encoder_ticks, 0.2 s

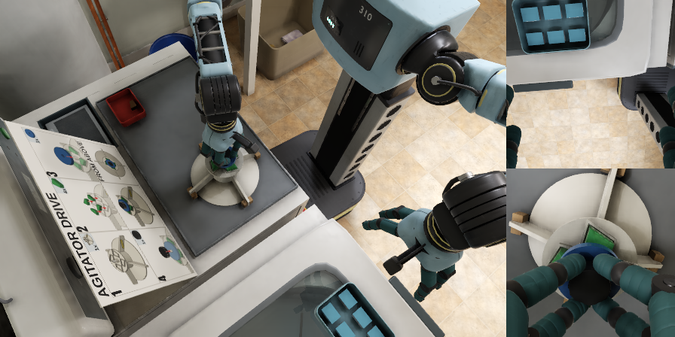R joints 90 2 -89 72 89 -91 48, 478 64 133, 0 0 -100, 93 38 0, 5, tips 19 -11 130, 19 10 130, -19 9 130, -19 -9 130. L joints 25 114 -9 108 -63 99 -78, 350 451 300, 0 0 -100, 0 -100 0, 112, tips 19 66 131, 19 -66 131, -19 -66 131, -19 66 131. Torso joints 758. Base. Camera 648 422 882, -25 -35 -90, -86 51 4
3068,2065,1036,2866,3060,1016,2595,5,19,-11,130,19,10,130,-19,9,130,-19,-9,130,2332,3349,1941,3273,1326,3173,1165,112,19,66,131,19,-66,131,-19,-66,131,-19,66,131,758,0,0,2048

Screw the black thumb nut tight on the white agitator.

3073,2069,1034,2871,3070,1019,2955,0,18,-6,128,19,0,125,-19,-3,124,-19,2,125,2331,3353,1944,3272,1330,3174,1164,112,19,66,131,19,-66,131,-19,-66,131,-19,66,131,757,0,0,2048
